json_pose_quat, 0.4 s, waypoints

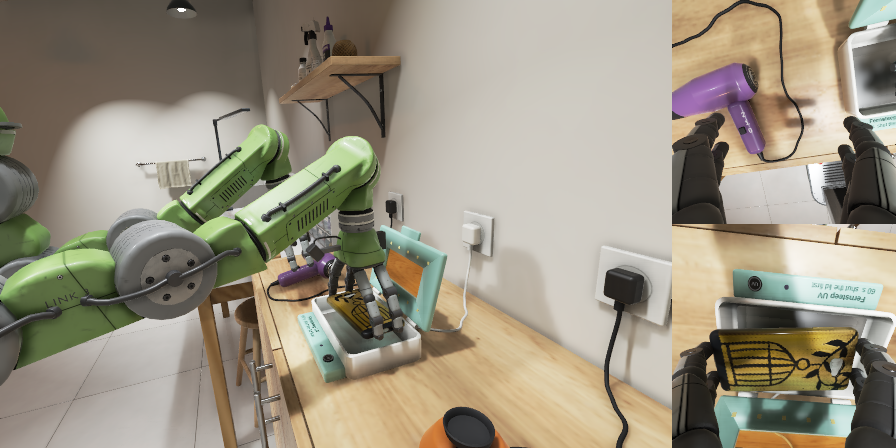R 648 15 70, 0 -1 -100, -12 99 0, 126, tips 18 -82 142, 18 83 141, -18 83 142, -18 -83 142. L 599 263 115, 20 3 -98, -21 -98 -7, 126, tips 18 74 147, 18 -74 147, -18 -74 147, -18 74 147. Camera 451 -491 365, 30 92 -24, 94 -32 -7
{"right": {"position": [0.648, 0.015, 0.070], "rotation": [0.000, 0.061, -0.998, 0.002], "gripper": 0.126, "thumb": [0.018, -0.082, 0.142], "index": [0.018, 0.083, 0.141], "middle": [-0.018, 0.083, 0.142], "ring": [-0.018, -0.083, 0.142]}, "left": {"position": [0.599, 0.263, 0.115], "rotation": [0.025, -0.989, 0.109, -0.100], "gripper": 0.126, "thumb": [0.018, 0.074, 0.147], "index": [0.018, -0.074, 0.147], "middle": [-0.018, -0.074, 0.147], "ring": [-0.018, 0.074, 0.147]}}

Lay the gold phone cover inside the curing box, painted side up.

{"right": {"position": [0.649, 0.040, 0.068], "rotation": [0.001, 0.002, -1.000, -0.003], "thumb": [0.018, -0.069, 0.147], "index": [0.018, 0.065, 0.148], "middle": [-0.018, 0.066, 0.148], "ring": [-0.018, -0.064, 0.149]}}
